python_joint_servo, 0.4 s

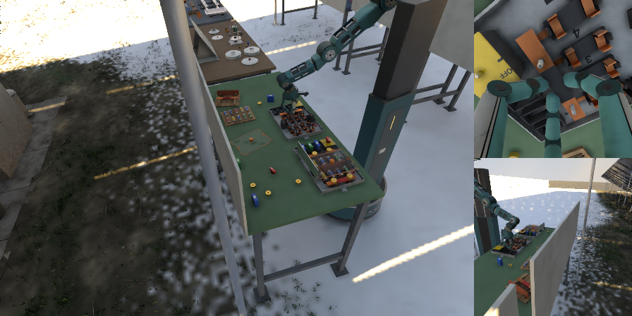R joints -74 43 27 -19 -103 -34, 227 409 887, -6 2 -100, -31 95 3, 19, tips 0 -15 149, 21 12 152, -13 7 149. Torso joints 834. Base. Camera -968 1251 1890, 68 -26 -69, -43 -90 -9
arm.servo_j([-1.287, 0.751, 0.466, -0.334, -1.797, -0.597])
arm.gripper.move(0.019)
arm.move_thumb(0.000, -0.015, 0.149)
arm.move_index(0.021, 0.012, 0.152)
arm.move_middle(-0.013, 0.007, 0.149)
torso.move(0.834)
base.move(0.000, 0.000, 0.000)

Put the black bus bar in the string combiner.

arm.servo_j([-1.286, 0.759, 0.444, -0.333, -1.784, -0.594])
arm.move_thumb(0.000, -0.021, 0.151)
arm.move_index(0.017, 0.010, 0.150)
arm.move_middle(-0.018, 0.010, 0.151)
